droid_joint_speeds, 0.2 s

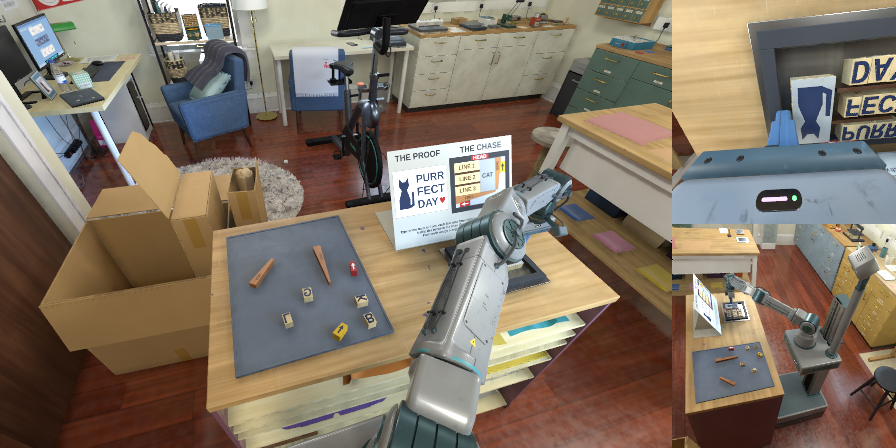R joints 41 79 -53 34 53 80 113, 482 -581 38, 0 1 -100, 2 100 1, 0. Torso joints 561. Base. Camera 4 126 720, 72 -21 -67, -29 -96 0

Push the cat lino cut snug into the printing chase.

[-0.16, -0.10, 0.01, 0.35, -0.01, -0.12, -0.11, 1.00, 0.000, 0.000, 0.000, 0.00]
